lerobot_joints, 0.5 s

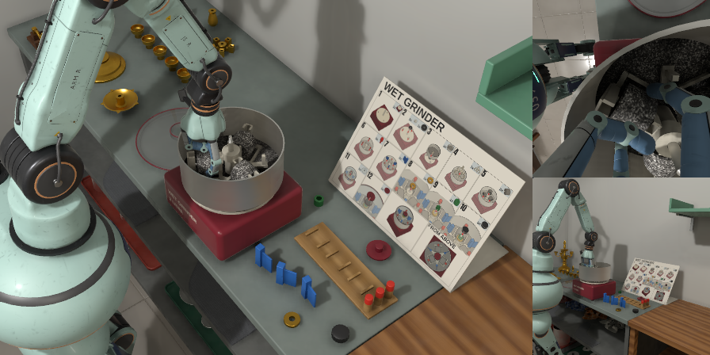R joints 0 18 131 8 33 26, 330 17 191, -11 7 -99, 83 -54 -14, 61, tips 0 28 103, 38 22 147, -38 22 147. Torso joints 312. Base. Camera -258 -1009 1365, 41 55 -73, 80 -60 0
{"j1.pos": 0.3, "j2.pos": 17.6, "j3.pos": 130.6, "j4.pos": 7.7, "j5.pos": 33.5, "j6.pos": 26.3, "grip.pos": 43, "thumb_x.pos": 0.0, "thumb_y.pos": 28.2, "thumb_z.pos": 102.6, "index_x.pos": 38.0, "index_y.pos": 21.8, "index_z.pos": 146.7, "middle_x.pos": -37.8, "middle_y.pos": 21.6, "middle_z.pos": 146.5, "t1.pos": 311.9, "forward.pos": 0.0, "left.pos": 0.0, "turn_left.pos": 0.0}

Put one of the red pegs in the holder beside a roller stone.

{"j1.pos": 0.1, "j2.pos": 8.8, "j3.pos": 128.3, "j4.pos": 5.5, "j5.pos": 44.5, "j6.pos": 29.1, "grip.pos": 43, "thumb_x.pos": 0.0, "thumb_y.pos": 28.1, "thumb_z.pos": 102.6, "index_x.pos": 38.4, "index_y.pos": 21.7, "index_z.pos": 146.6, "middle_x.pos": -37.6, "middle_y.pos": 21.6, "middle_z.pos": 146.5, "t1.pos": 312.0, "forward.pos": 0.0, "left.pos": 0.0, "turn_left.pos": 0.0}
